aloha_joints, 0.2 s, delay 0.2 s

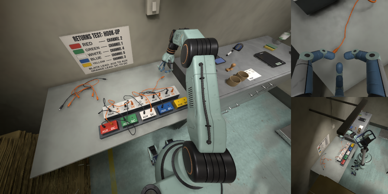R joints 19 50 56 15 81 -58, 569 -138 939, -15 28 -95, 82 57 3, 26, tips 0 -21 132, 18 10 133, -18 10 133. Torso joints 268. Base. Camera 39 189 1503, 51 -17 -85, -31 -95 0
[0.323, 0.869, 0.977, 0.264, 1.406, -1.014, 0.18, 0.000, -0.021, 0.132, 0.018, 0.010, 0.133, -0.018, 0.010, 0.133, 0.268, 0.000, 0.000, 0.000]

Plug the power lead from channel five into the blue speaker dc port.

[0.282, 0.769, 1.174, 0.160, 1.151, -0.910, 0.06, 0.000, -0.014, 0.128, 0.007, 0.004, 0.126, -0.006, 0.004, 0.125, 0.268, 0.000, 0.000, 0.000]
